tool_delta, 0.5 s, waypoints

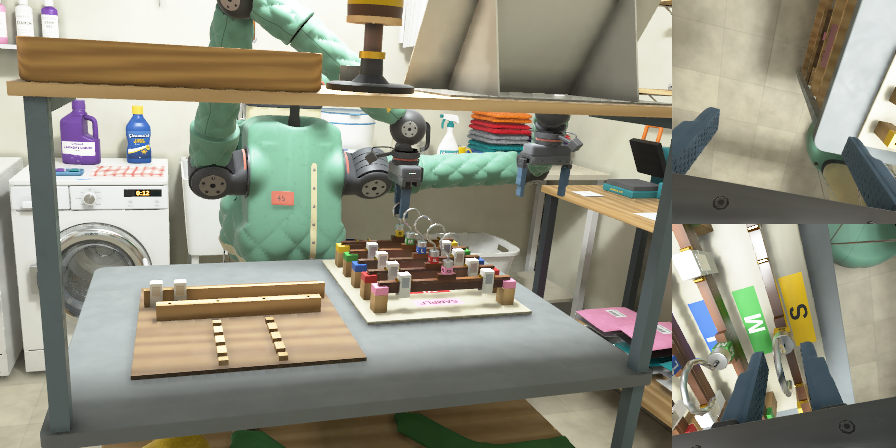R 181 351 1454, 0 100 0, -22 0 97, 30. L 542 292 1504, 0 100 0, -97 0 -26, 110. Base. Camera 500, 1 26 97, 100 -5 0

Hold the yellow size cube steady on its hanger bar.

R507500450501509470500 L500500500500500500500 B500500500
